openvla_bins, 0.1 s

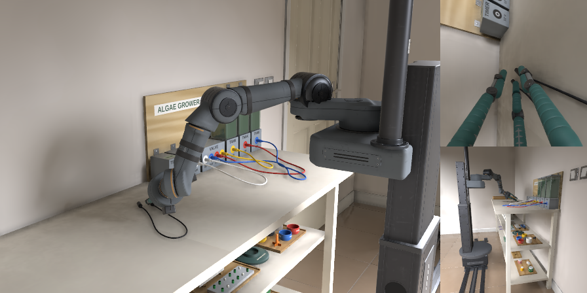R -213 163 1493, -34 23 91, 88 41 23, 33. Base. Camera 1414, -1 -97 -24

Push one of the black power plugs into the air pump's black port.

127 130 133 128 128 128 67 128 128 128
